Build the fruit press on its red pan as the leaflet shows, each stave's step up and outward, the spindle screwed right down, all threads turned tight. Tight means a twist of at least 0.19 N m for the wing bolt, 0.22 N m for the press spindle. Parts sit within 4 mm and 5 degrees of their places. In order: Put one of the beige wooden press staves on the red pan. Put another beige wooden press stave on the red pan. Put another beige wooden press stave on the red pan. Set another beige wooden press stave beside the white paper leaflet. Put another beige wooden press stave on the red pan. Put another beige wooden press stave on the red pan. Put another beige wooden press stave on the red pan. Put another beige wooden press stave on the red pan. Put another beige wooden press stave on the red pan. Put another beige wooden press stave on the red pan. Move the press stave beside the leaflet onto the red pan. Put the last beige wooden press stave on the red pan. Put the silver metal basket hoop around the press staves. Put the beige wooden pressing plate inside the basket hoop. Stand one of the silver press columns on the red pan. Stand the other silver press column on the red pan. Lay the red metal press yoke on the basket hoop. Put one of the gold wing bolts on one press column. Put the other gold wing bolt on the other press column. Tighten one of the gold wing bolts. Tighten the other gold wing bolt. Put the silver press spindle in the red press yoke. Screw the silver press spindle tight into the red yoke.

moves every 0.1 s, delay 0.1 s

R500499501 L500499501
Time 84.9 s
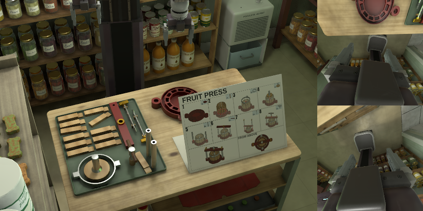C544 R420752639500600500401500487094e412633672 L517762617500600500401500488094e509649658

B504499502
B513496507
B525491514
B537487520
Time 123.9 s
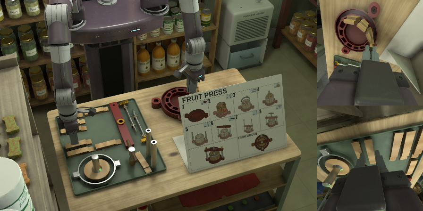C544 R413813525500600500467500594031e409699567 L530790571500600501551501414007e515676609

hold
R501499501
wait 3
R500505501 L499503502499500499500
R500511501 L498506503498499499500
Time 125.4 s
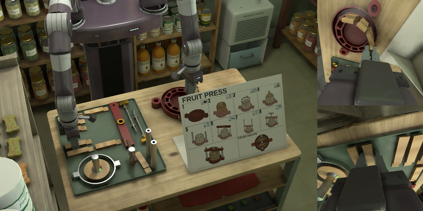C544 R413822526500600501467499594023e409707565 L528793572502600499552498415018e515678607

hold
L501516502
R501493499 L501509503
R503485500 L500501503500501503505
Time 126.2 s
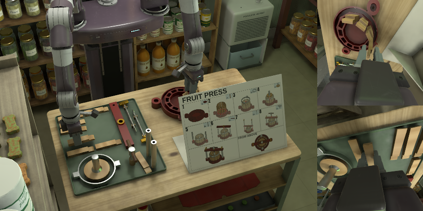C544 R417815527504600502467499594023e410700567 L528790571498600498546499411024e515675610

R549481534505500482500 L470490500488539513500
R555481535506500480500 L465491499484545515500
R557480536506500479500 L463490498480547515500
R557479537506500478500 L462489498477547514500
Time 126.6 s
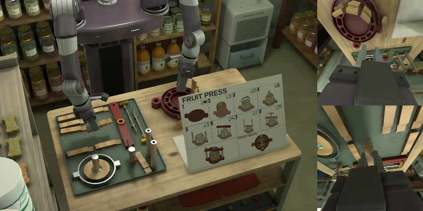C544 R437807540527596508467502594023e414692573 L516785571478597489496488401024e515671613

R556478537506500478500 L462488498473546512500
R554478536506500479500 L462488499470543511500
R548480532505500481500 L465489499470538510500
R541483527505500484500 L470490499471533508500
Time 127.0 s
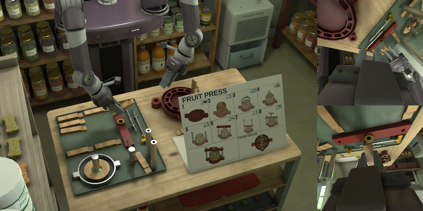C544 R460799555554583515468504595023e419689579 L500781571451584480443451435024e515672615

R530488520504500488500 L478492500477524506500
R519492514502500492500 L485494500485515504500
R509496507501501495500e502501503 L492497501493507502500e502502496
Re500503502
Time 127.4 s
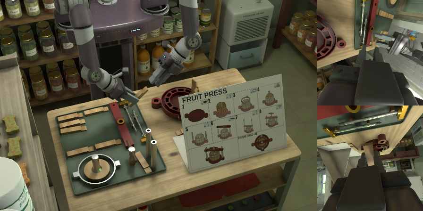C544 R474793564567572518469505595023e423689582 L490777570435572475431431478024e515675615

R500499500
hold
L499499501
hold
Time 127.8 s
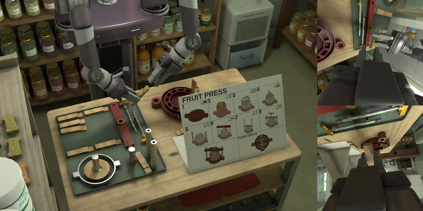C544 R475793564569570518470505595023e423690583 L490777570434571475431430481024e516675614

hold
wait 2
L496503498499501500500
L491507496
L487511494499501501500
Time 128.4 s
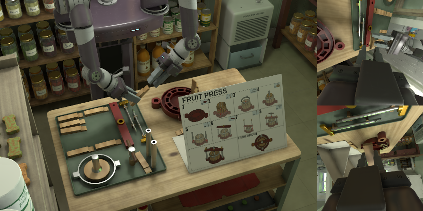C544 R475793564569570518470505595023e423690582 L488778569434571475431430482024e515676614

L485512492499501501500
L487510494500501500500
L490508497
L495504500
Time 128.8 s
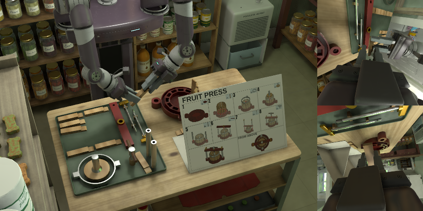C544 R475793564569570518470505595023e423690583 L483783566433570476432429483024e513680610

L498501501499500500476
hold
hold
hold
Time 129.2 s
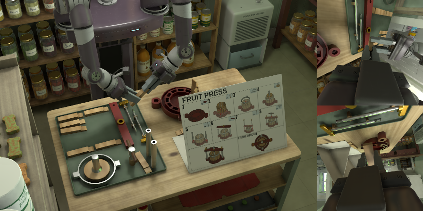C544 R475793564569570518470505595023e423690582 L482784566433570475432429484007e512681609

R500499501500499500513
hold
hold
R499499502
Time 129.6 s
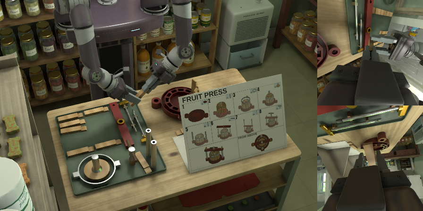C544 R475793564568571519469505595036e424690582 L482784566433570475432429484007e512681609

hold
R496495500
R492492499500500500496 L501499501
R488490496500500501500 L504497502502498499500
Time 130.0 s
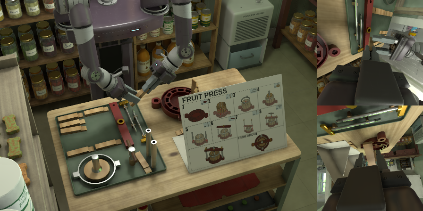C544 R474792564568571519469505595036e423689583 L482784566433570475432429484007e512681609

R485490493499500502500 L509495502506495498500
R484498488498500506500 L517497502513488495500
R484507483497500510500 L524501502520481491500
R482516476496500515500 L532504502526472487500
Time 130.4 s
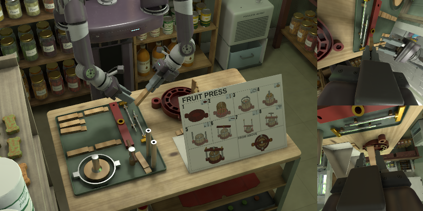C544 R468790560564575517469504595032e420686583 L488783567440577477431436466007e513679610

R478521469495500519500 L537505502529465485500
R476524464494500521500 L538504501527462483500
R474525462493500522500 L537504501523461482500
R473525462493500523500 L536503501519462481500
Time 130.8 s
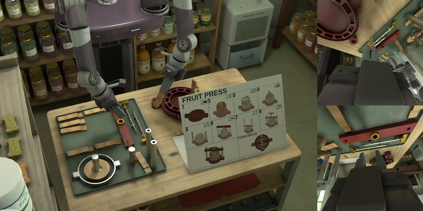C544 R458800546541590512468502595032e421689578 L503785567468594488452473416007e511674610

R472524462493500524500 L535502502515463480500
R475521465493500521500 L531503503510470483500
R480517471494500518500 L525505505506478488500
R485512479495500513500 L519507507504488493500
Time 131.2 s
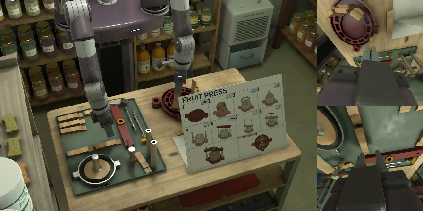C544 R447810530512599504467500594032e425697571 L517787567495600498495497400007e509673609

R490508487496500509500 L514508507502495497500
R494504494498500505500 L508506506
L503502503500500499500
hold
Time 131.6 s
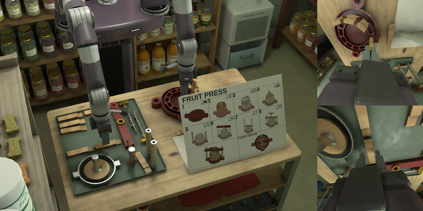C544 R443813525500600501467499594032e427703569 L522790569500600500502500400007e511675607

hold
hold
hold
R500505501 L500502502
R500511501 L500506502499500501500
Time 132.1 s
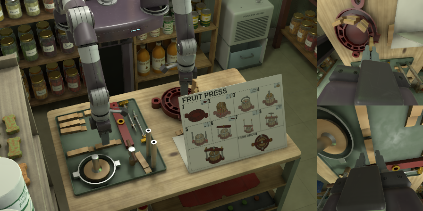C544 R443813525500600500467500594032e427703569 L522790569500600500502500400007e511676607

R499515501 L499510502
R499515501 L499512502
R499513501 L499512501
R500510501 L499512501
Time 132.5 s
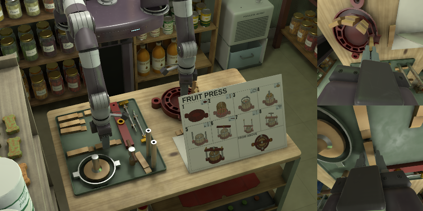C544 R443819525500600501467499594032e427708568 L522794569500600499502499400007e511678606

R500505501
R500501501499499500468 L499501501500500501513
hold
R499499501500500500500
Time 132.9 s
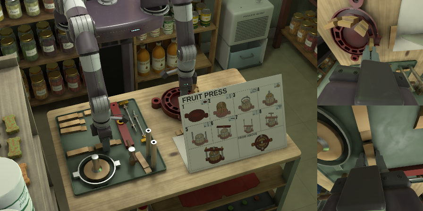C544 R443822525500600500467500594029e428710567 L522797569500600500502500400008e512680604

hold
R500498501 L500498501
R500492501 L500492501
R500486502 L500484501499501500504
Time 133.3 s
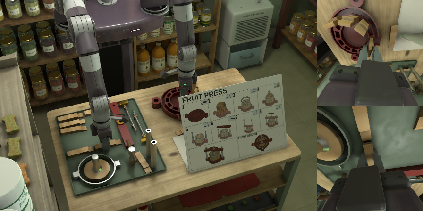C544 R443822525500600500467500594023e428710567 L522797569499600500502500400020e512680604

R503481506500500497500 L497478501499504501500
R509480513502500494500 L492476502498507504500
R517480523504500488500 L485481501495515508500
R525480533505500483500 L479488501493523512500
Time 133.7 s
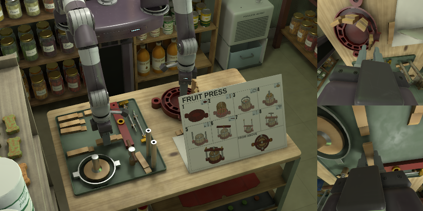C544 R445815527504600501467501594023e427703569 L521789569497600498497498400024e511674608

R530478539506500479500 L472490501488531516500
R533477543507500476500 L467489501483537518500
R535475546508500474500 L463488502478540519500
R536473547508500474500 L461486502474541519500
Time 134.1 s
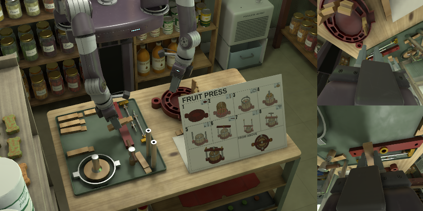C544 R457806542532595508467503594023e425693575 L509784570473596488458478412024e512671612

R533474542507500476500 L462485501471538517500
R528478536506500479500 L466486501471532514500
R521483527505500484500 L474489500476523511500
R513489518503500489500 L483493501483515507500
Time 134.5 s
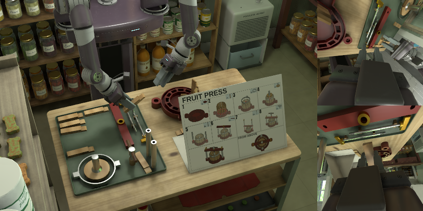C544 R471796560561578516469505595023e424689581 L494779570443579477431439461024e515673615

R507494510502499494500 L491496501491508504500
hold
R500499502500500499500
R499499501
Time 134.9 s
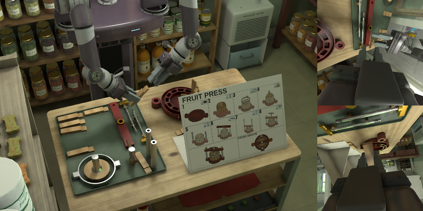C544 R475793564568571519469505595023e424690582 L489777570434571475432429482024e516675614

hold
hold
hold
L495503500
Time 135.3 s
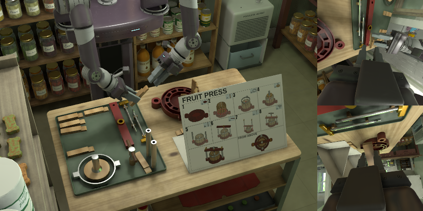C544 R475793564568571518469505595023e423690582 L489777570434571475432429481024e516675614

L491506498
L488509497
L486510497
L488510497
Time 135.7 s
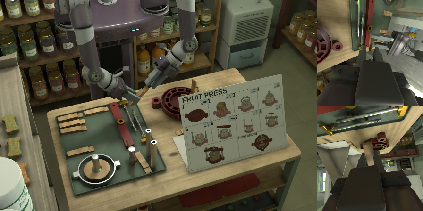C544 R475793564568571518469505595023e424690582 L486780569434571475432429481024e514677613

L491507498
L495504500
L498501501500500500476
hold
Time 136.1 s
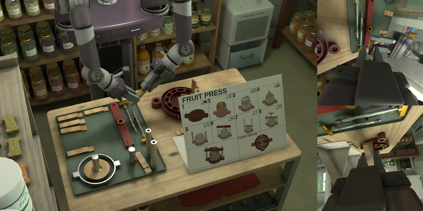C544 R475793564568571518469505595023e424690582 L482783568434571475432429481020e512680610

hold
L500499501
R500499501500500500513
L500499501500499500500
hold
